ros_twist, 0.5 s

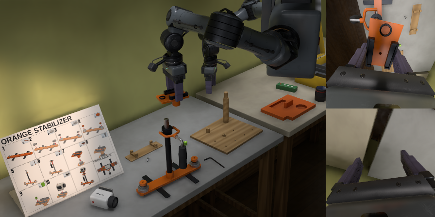R 395 -309 104, 0 0 -100, 0 100 0, 94. L 397 319 360, 0 -1 -100, 65 -76 1, 62. Base. Camera -32 1708 1049, 29 -84 -46, -95 -30 -6

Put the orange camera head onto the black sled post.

right_twist: {linear: {x: 0.000, y: 0.000, z: 0.000}, angular: {x: 0.00, y: 0.00, z: 0.00}}
right_gripper: {position: 0.094}
left_twist: {linear: {x: 0.047, y: 0.096, z: -0.042}, angular: {x: 0.00, y: -0.01, z: 0.37}}
left_gripper: {position: 0.052}
cmd_vel: {linear: {x: 0.000, y: 0.000}, angular: {z: 0.000}}
